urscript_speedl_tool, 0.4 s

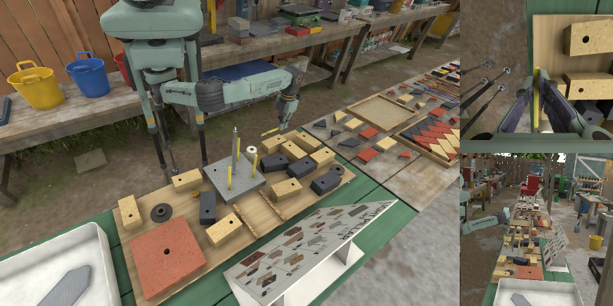R 257 621 822, 1 100 1, 52 0 -85, 9. Base. Camera 715, 1 70 71, 100 -1 0

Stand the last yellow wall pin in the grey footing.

speedl(in_tool([-0.224, 0.010, -0.093, 0.00, 0.25, 0.00]), a=5)
rq_move(255)
set_base([0.000, 0.000, 0.000])
